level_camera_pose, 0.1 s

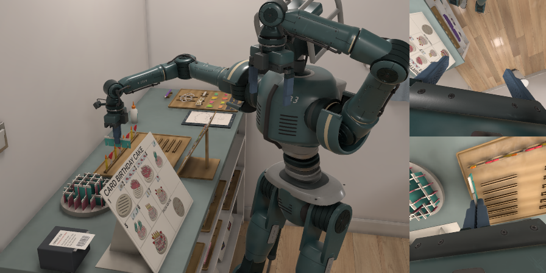R -343 851 1828, 0 100 0, 26 0 96, 2. L 162 461 1260, 0 100 0, 62 0 -79, 110. Base. Camera 1001, 0 42 91, 100 1 0
R414713707500600500526500596002 L541615565500600500562500421110 B500500500

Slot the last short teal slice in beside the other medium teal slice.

R412713701500600499542501591000
